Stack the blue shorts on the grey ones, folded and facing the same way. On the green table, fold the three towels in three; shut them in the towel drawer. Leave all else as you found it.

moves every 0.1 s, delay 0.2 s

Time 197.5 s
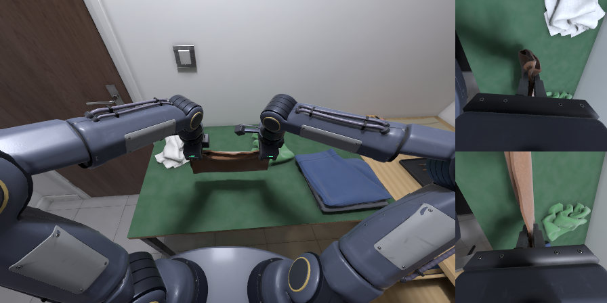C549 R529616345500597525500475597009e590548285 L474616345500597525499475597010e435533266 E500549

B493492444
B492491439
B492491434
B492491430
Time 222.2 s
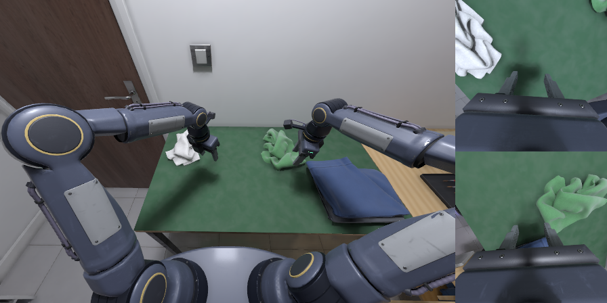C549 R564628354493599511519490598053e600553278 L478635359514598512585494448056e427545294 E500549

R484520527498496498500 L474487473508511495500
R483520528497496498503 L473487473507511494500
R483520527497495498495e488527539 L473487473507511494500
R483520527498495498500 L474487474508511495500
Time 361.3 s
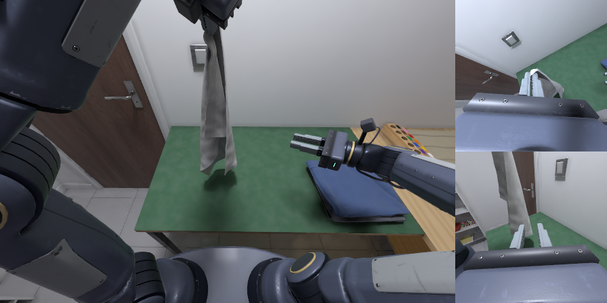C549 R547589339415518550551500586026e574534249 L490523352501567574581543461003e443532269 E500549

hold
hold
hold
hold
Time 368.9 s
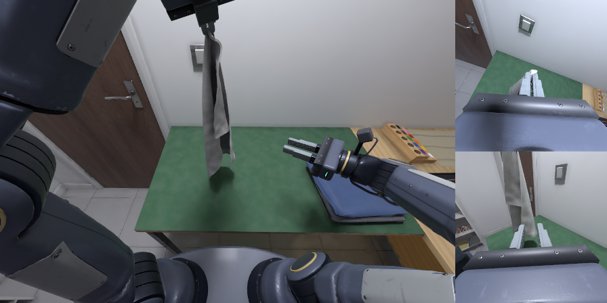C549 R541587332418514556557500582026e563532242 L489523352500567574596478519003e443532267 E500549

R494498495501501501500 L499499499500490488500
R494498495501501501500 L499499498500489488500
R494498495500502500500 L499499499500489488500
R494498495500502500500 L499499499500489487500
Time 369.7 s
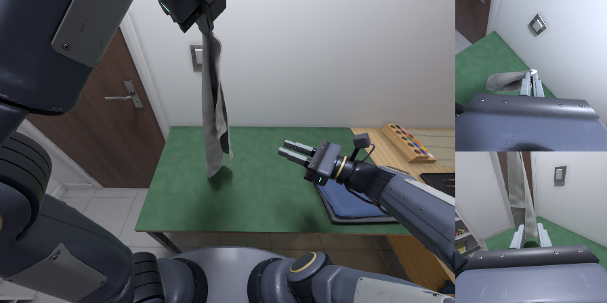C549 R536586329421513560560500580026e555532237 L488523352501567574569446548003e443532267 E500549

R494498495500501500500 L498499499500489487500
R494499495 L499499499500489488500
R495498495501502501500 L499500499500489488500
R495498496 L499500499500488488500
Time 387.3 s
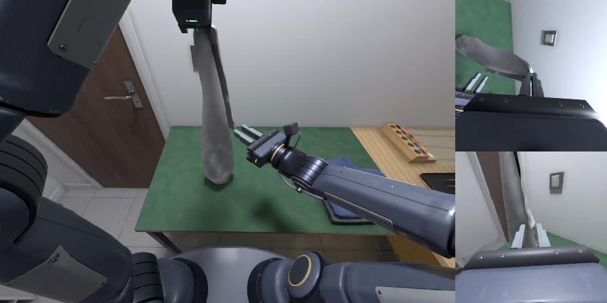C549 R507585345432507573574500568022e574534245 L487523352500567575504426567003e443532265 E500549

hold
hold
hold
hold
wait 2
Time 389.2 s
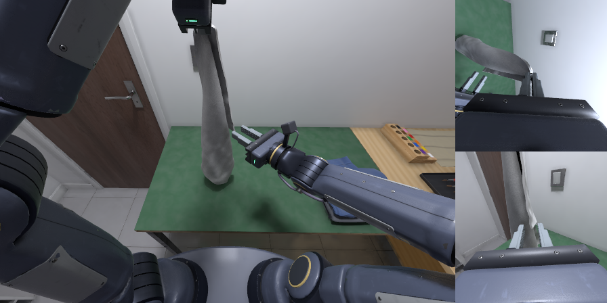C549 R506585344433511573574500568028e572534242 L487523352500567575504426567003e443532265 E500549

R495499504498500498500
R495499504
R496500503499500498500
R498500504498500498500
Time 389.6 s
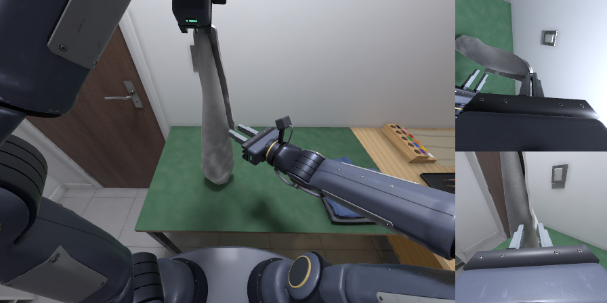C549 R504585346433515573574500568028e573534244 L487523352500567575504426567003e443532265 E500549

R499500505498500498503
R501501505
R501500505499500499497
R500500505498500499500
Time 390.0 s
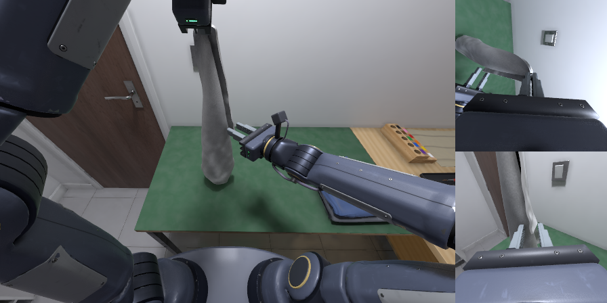C549 R503585348434519572574500568028e575535246 L487523352500567575504426567003e443532265 E500549

R498500505498500499493
R498500505499500499500
R498500504
hold
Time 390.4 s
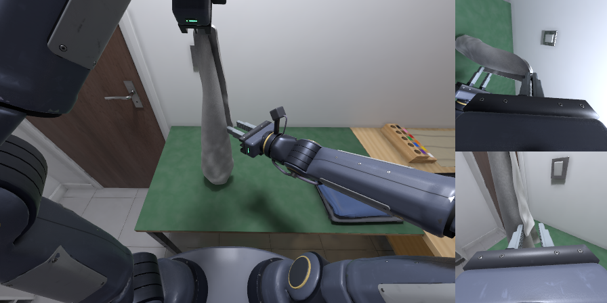C549 R503585350434521572574500568031e577535249 L487523352500567575504426567003e443532265 E500549

R499499500
hold
hold
hold
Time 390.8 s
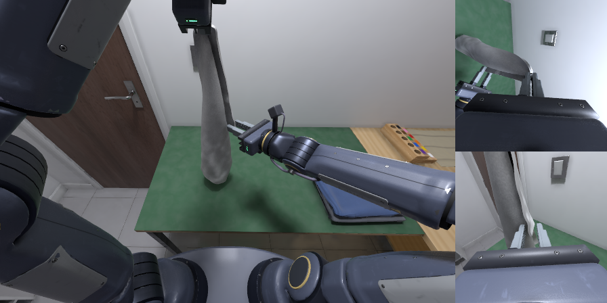C549 R502585352434522572574500568024e578535252 L487523352500567575504426567003e443532265 E500549

hold
hold
hold
hold
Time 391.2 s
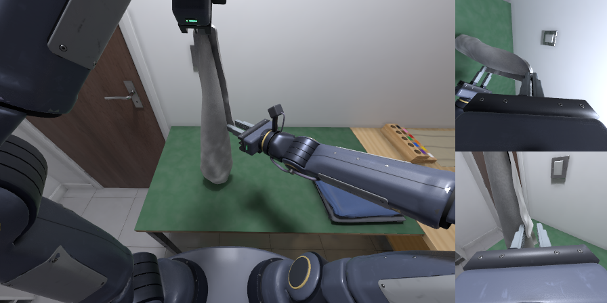C549 R502585352434522572574500568024e578535252 L487523352500567575504426567003e443532265 E500549

hold
hold
hold
hold
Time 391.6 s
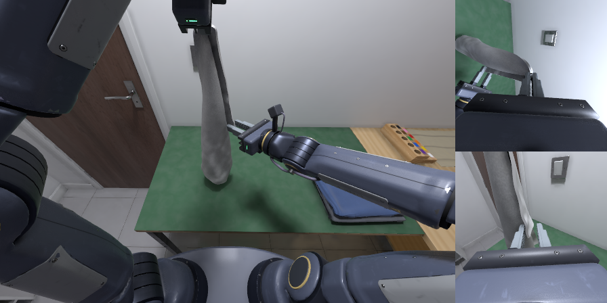C549 R502585352434522572574500568024e578535252 L487523352500567575504426567003e443532265 E500549

hold
hold
hold
hold
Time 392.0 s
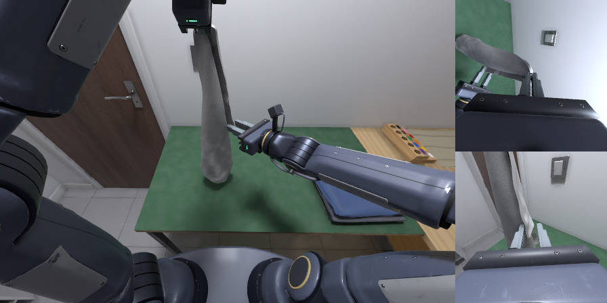C549 R502585352434522572574500568024e578535252 L487523352500567575504426567003e443532265 E500549

hold
hold
hold
hold
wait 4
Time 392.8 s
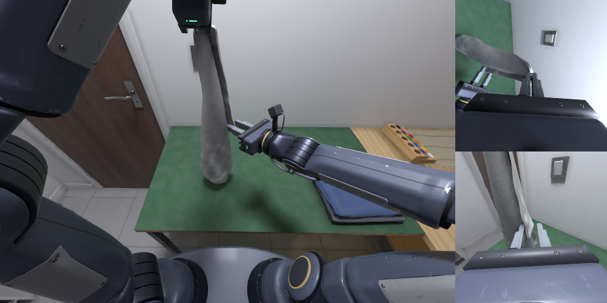C549 R502585352434522572574500568024e578535252 L487523352500567575504426567003e443532265 E500549

hold
R500500499500500500494
R499500499
hold
R499499499500500499504
hold
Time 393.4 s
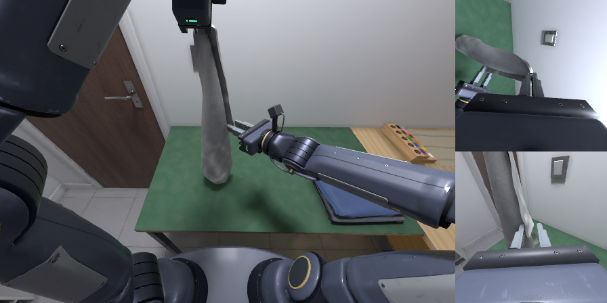C549 R502586352434522572574500568024e578536252 L487523352500567575504426567003e443532265 E500549

R500499499500500500500
hold
hold
R499499499500500500494
hold
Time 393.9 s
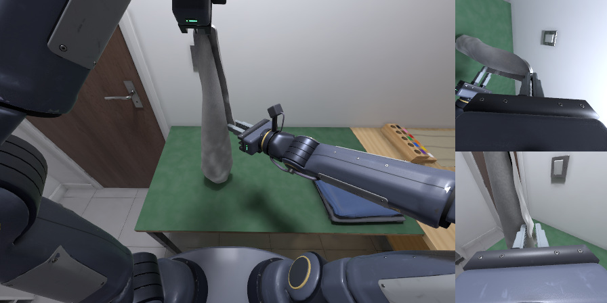C549 R502586352434523572574500568018e578536252 L487523352500567575504426567003e443532265 E500549

hold
R500500499500500500496
hold
R499500499
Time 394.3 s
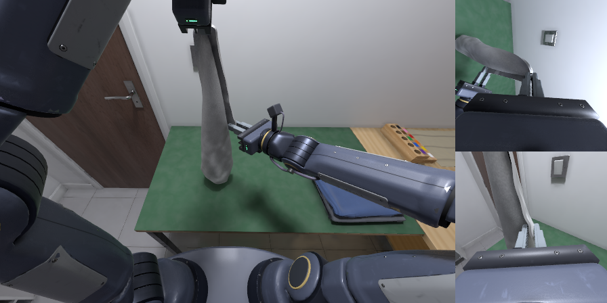C549 R502585352434523572574500568012e578536252 L487523352500567575504426567003e443532265 E500549

R499499499501500500495
R499499499
R499499500500500500500
hold
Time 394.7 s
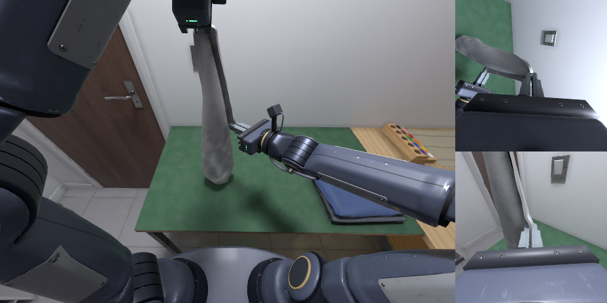C549 R502586352434522572574500568003e579536253 L487523352500567575504426567003e443532265 E500549

hold
hold
hold
hold
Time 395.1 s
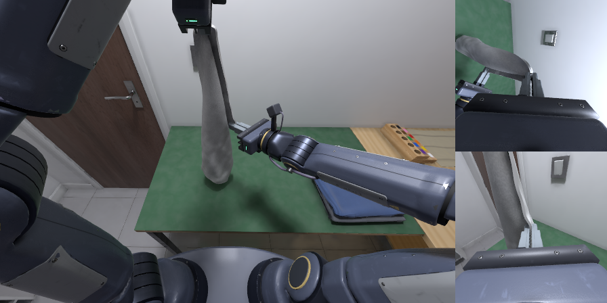C549 R502586353434522572574500568003e579536253 L487523352500567575504426567003e443532265 E500549

hold
R505496500500498499500 L499500500500500499500
R510492500499496498500 L498501501
R513491501498495498500 L497502501
R515490501498495498500 L496502502
R519488502497493497500 L496503504
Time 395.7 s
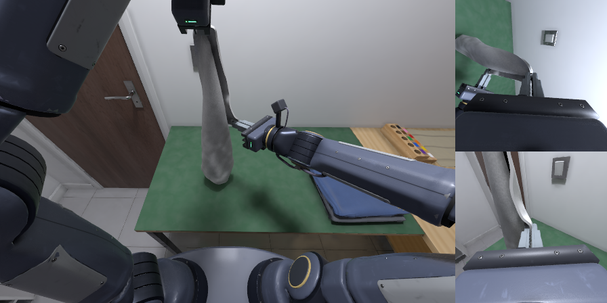C549 R504584353432524570572500570003e577535251 L487523352501567574504426567003e443532265 E500549

R521487502497492496500 L495504504499499499500
R522487503497491496500 L495504504
R521486504497491496500 L495504505
R520486505496491496500 L496504505
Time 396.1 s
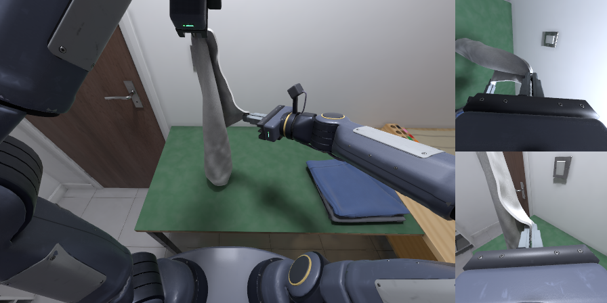C549 R513578354427530561564499577003e575535247 L485525355501567574503426567003e442532265 E500549

R518486504498493494500 L496504504
R516487503500496490500 L496503503
R512487502503499488500 L497502502
R510487503504500487500 L497502502
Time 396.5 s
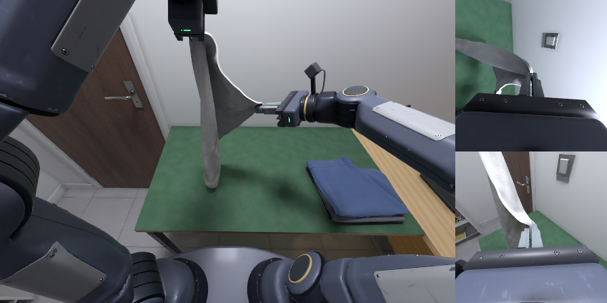C549 R521573357423538551555498584003e577535250 L484527357501568574503426568003e441532266 E500549

R510487503504499486500 L497503502499499499500
R511487503503499486500 L497503503
R510487502504499486500 L497502503
R508487502504499486500 L497502502
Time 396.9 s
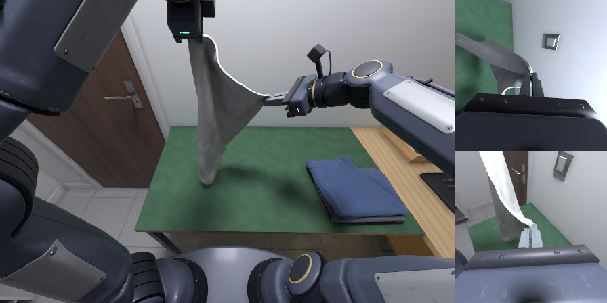C549 R527568359432550553552483584003e576535250 L483528359501568573502427568003e440532266 E500549

R508486502504500486500 L496502502
R508486503504500486500 L496503502
R508485503505500485500 L497503502
R508485503505500485500 L497502503
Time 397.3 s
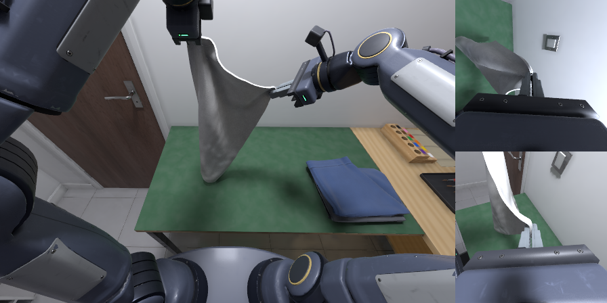C549 R531562360443560555547469583003e577535251 L481530360501568573502427568003e440532266 E500549

R508485503504500486500 L497502503
R507484502504500486500 L497502502
R506484502504500485500 L497503502499499499500
R505484502505500485500 L497502502
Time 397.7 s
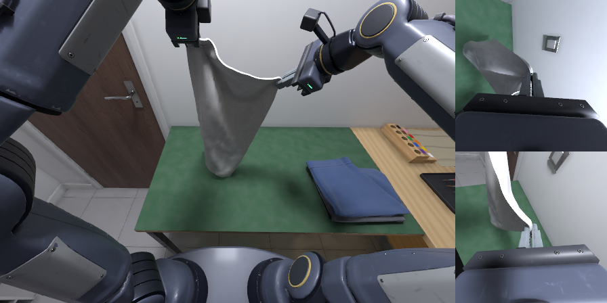C549 R534557362455567559539456581003e579536253 L480531362501568573502427568003e439532267 E500549

R506483503505500486500 L497502503
R506483503505500486500e507504517 L497502502
R505483503504501485500 L497503502
R504483503504501485500 L497503503
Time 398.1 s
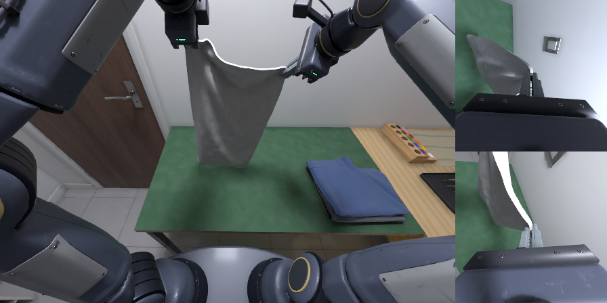C549 R537549363471572564527442577003e581537258 L479533364501569572501428569003e439532267 E500549

R502482503504500486500 L496502503
R502482503505500485500 L496502502
R502482502505500485500 L497502502
R501481502504500485500 L497503502499499499500
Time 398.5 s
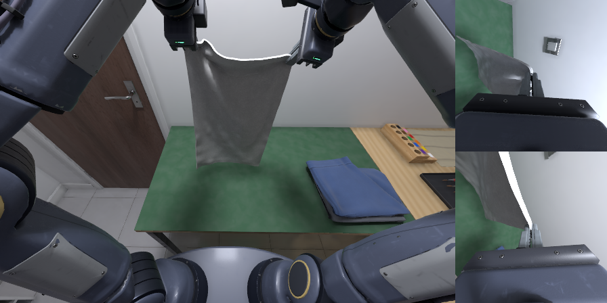C549 R539543365485572567516434574003e582539267 L478534365501569572501428569003e439533267 E500549

R501485502503500488500 L498502502
R501493501 L498501501
hold
R500499498
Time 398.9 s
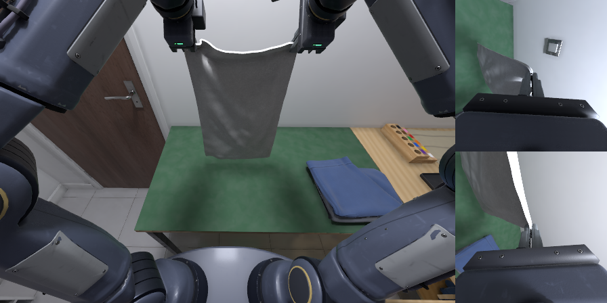C549 R540535366501570572501428570003e580539274 L477535367501570572500428570003e439533268 E500549

hold
R499499499
hold
hold
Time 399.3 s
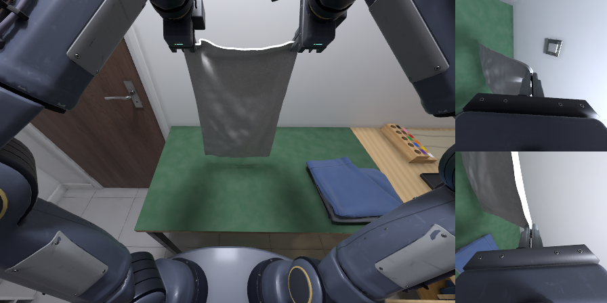C549 R540535366501570572501428570003e579539274 L477535367501570572500428570003e438533268 E500549

hold
hold
hold
hold
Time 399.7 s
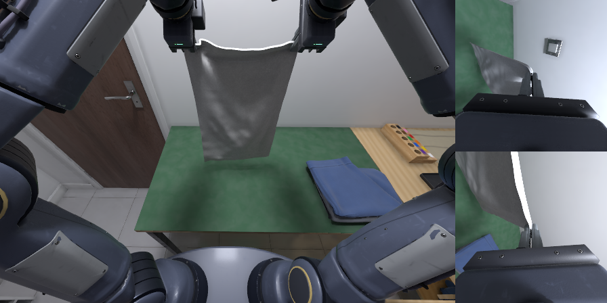C549 R540535366501570572501428570003e579539274 L477535367501570572500428570003e438533268 E500549

hold
hold
hold
hold
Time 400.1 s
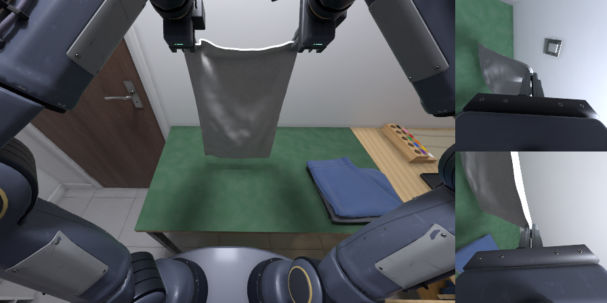C549 R540535366501570572501428570003e579539274 L477535367501570572500428570003e438533268 E500549

hold
hold
hold
hold
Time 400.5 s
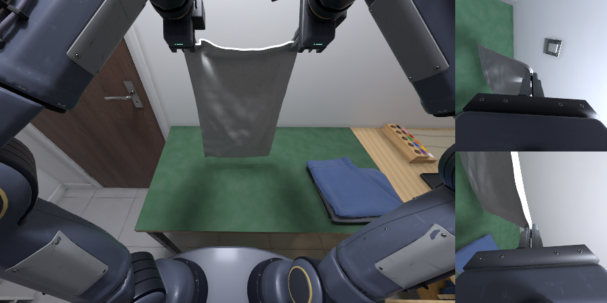C549 R540535366501570572501428570003e579539274 L477535367501570572500428570003e438533268 E500549

hold
hold
hold
hold
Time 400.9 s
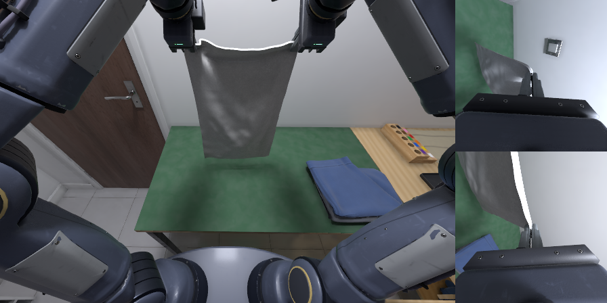C549 R540535366501570572501428570003e579539274 L477535367501570572500428570003e438533268 E500549

hold
hold
hold
hold
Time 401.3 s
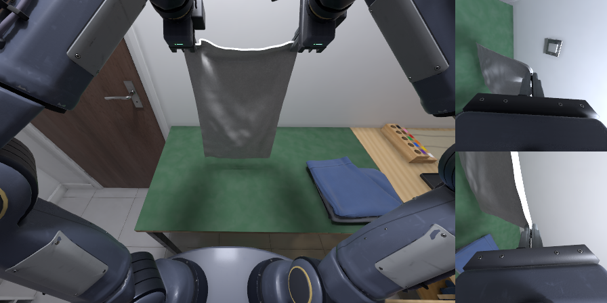C549 R540535366501570572501428570003e579539274 L477535367501570572500428570003e438533268 E500549

hold
hold
hold
hold
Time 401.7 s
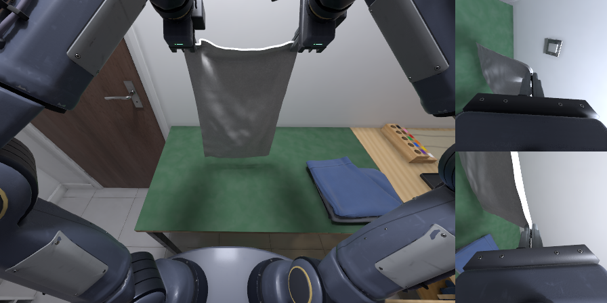C549 R540535366501570572501428570003e579539274 L477535367501570572500428570003e438533268 E500549

hold
hold
hold
hold
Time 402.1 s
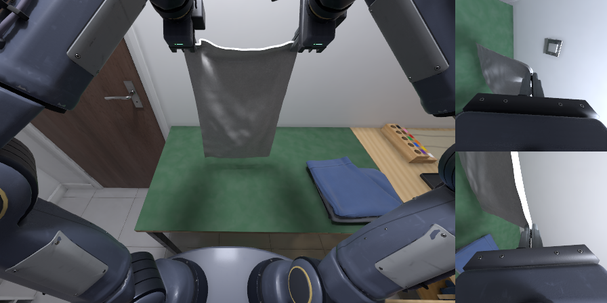C549 R540535366501570572501428570003e579539274 L477535367501570572500428570003e438533268 E500549

hold
R501504513504499499500 L500504513503500500500
R503510528507499499500 L499510528506500500500
R504513535507500500500 L499513535507500500500
R504513534507500500500 L499512534507500500500
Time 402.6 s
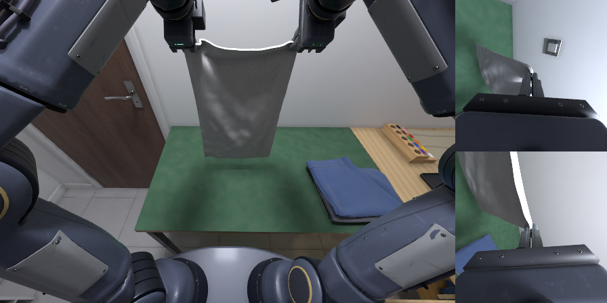C549 R540536369501568573500427568003e580539275 L477536369501568573500427568003e439533269 E500549

R502513528506500500500 L499514528507500500500
R502515523505500500500 L500516523505500499500
R501517521505500500500 L500516521504500499500
R500518518 L500518518503500500500
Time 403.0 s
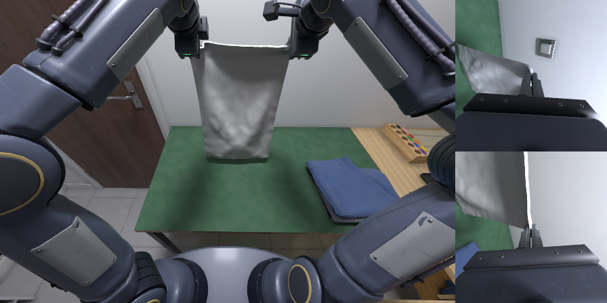C549 R541542383501562579500421562003e581541279 L477542383500561579501421561003e441534273 E500549

R500522499500500499500 L499522499500500500500
R500526478496500499500e507497481 L499525478496500500500
R499525464495500500500e506493471 L499525464495500500500
R499525464494500500500 L499526463495499500500
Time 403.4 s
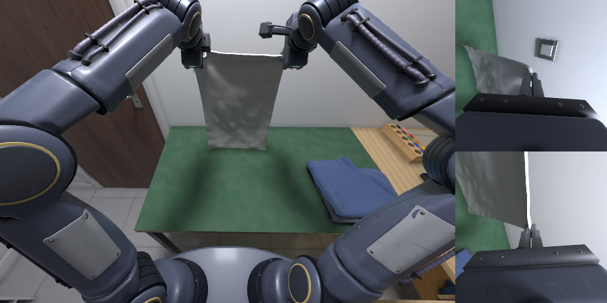C549 R541551389501559581500419559003e582542280 L477551389501560580501420560003e441534274 E500549

R499523468494500500500 L499524469495499499500
R499521472494500500500 L499521473494500500500
R499520473493500500500 L499520473493500500500
R500519473493500500500 L500520472493500500500
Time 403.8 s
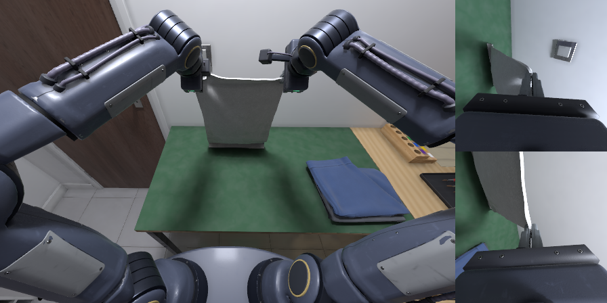C549 R541562375501565576500424565003e583539267 L477562376501565576500424565003e434533266 E500549

R500519473494500500500 L500520473493500500500
R500521472493500500500 L499521472493500500500
R499525470492500500500 L499524470492500500500
R499530467491500500500 L499530468491499500500
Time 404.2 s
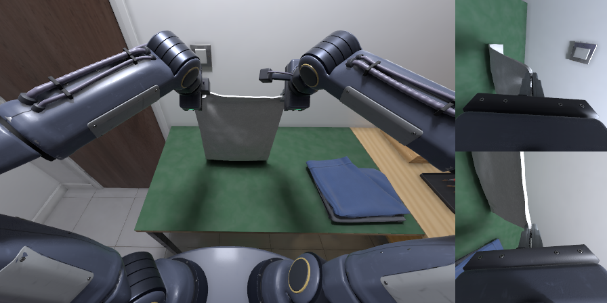C549 R541571364501572570500430572003e580536256 L477571365501572570500430572003e430533261 E500549

R500532465490500500500 L499533466490499500500
R500531466490500500500 L500532466490500500500
R500532466490500500500 L500532466490500500500
R500532466490500500500 L499531466490500500500
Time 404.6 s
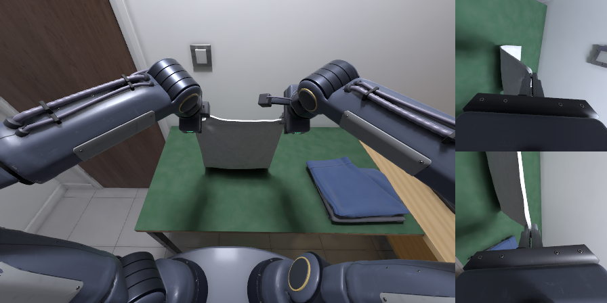C549 R541583351501580561500439580003e575535245 L477584352500580561500439580003e425534257 E500549

R499533466490500500500 L499532465490500500500
R499531467490500500500e491500486 L500532467490500500500
R500533466490500500500 L500533466489500500500
R500532467490500500500 L500532467490500500500
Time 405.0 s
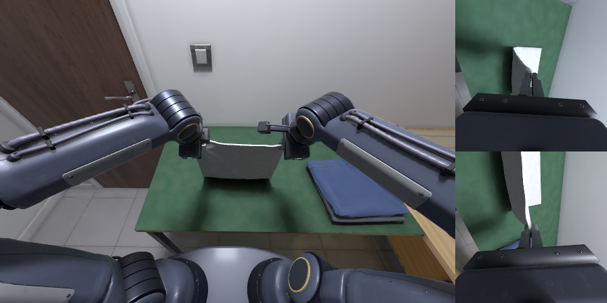C549 R541597337501587549500451587003e571535237 L476597337501587549500451587003e422535253 E500549

R500532467490500500500 L500533467490500500500
R500532467490500500500 L500532467490500500500
R500531468489500501500 L499531468489500500500
R500528469488500501500 L499529469488500500500
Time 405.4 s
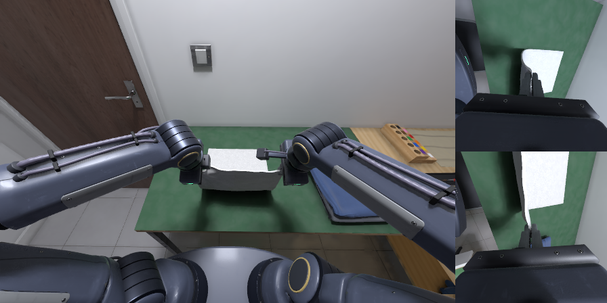C549 R541612323501593536500464593003e568535232 L477612323501593536500464593003e420536252 E500549

R500528470487500500500 L500528470488500500500
R500526472489500500500 L500526473489501500500
R500516482493500500500 L500516483492500500500
hold
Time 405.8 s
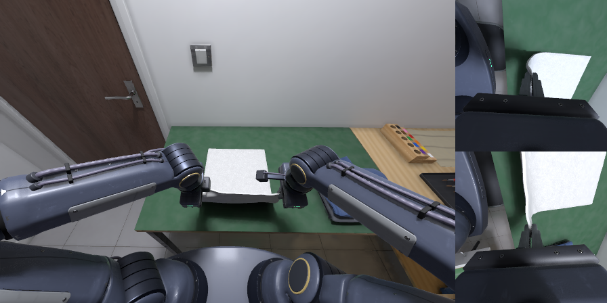C549 R541623311500597523501477597003e569535232 L476624312501597523500477597003e421535253 E500549

R500500499 L499500498499500500500
R500500499499500500500 L499500499
hold
R500499500
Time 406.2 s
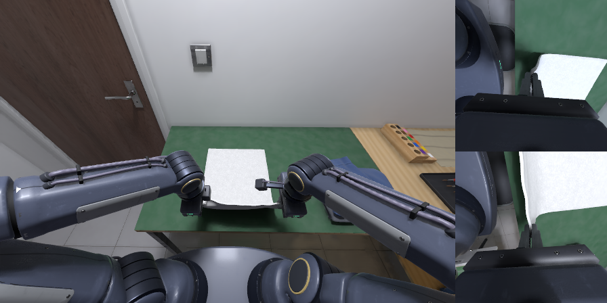C549 R541629305500599514501486599003e570535233 L476629306501599514500486599003e422535254 E500549

hold
L501500500
hold
hold
L500499500
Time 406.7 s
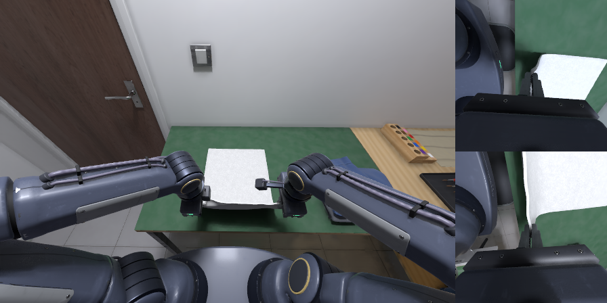C549 R541629305500599514501486599003e570535234 L476629306501599514500486599003e422535254 E500549

hold
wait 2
R501502509496501500500 L501502509496501501500
R503503518492501500500 L502503519492501501500
R505505524490501500500 L503504526490501500500
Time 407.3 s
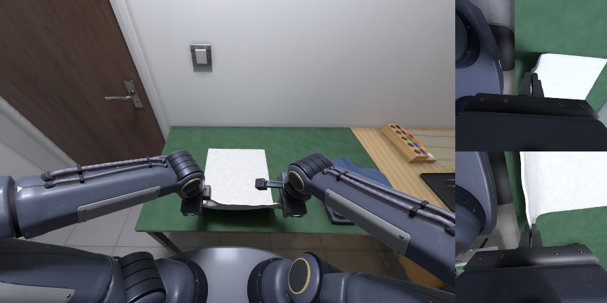C549 R541629306501599514501486599003e570535234 L477629306501599514500486599003e422535254 E500549

R504504523490501500500 L502505525490501500500
R502506525491501500500 L501507526491501500500
R501510529491501500500 L500510529491501500500
R500511530491500500500e522523559 L500511531491500500500
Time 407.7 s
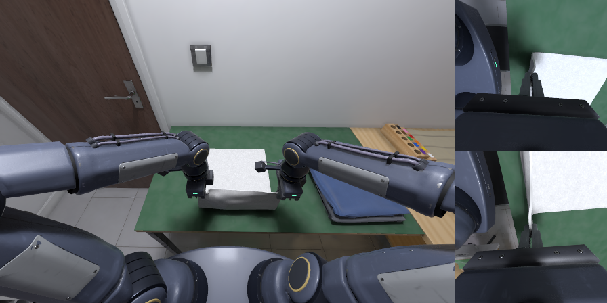C549 R543631315500600499502501600003e580536255 L478632317500600499502501600003e432533265 E500549

R500512531491500500500 L500512531490500500500
R500516528491500500500 L500515528491500500500
R500520526491500500500 L500519526491500500500
R500521524491500500500 L500521524491500500500
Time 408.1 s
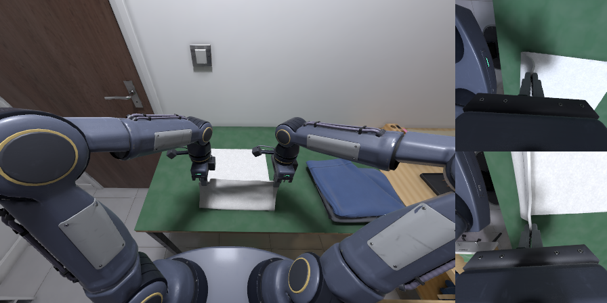C549 R543636329500599485503515599003e589545280 L478637330500599485503515599003e441536280 E500549

R500521523491500500500 L500521524491500500500
R500521520491500500500 L499521521491500500500
R500521517491500500500 L500522517491500500500
R500521515491500500500 L500522514491500500500
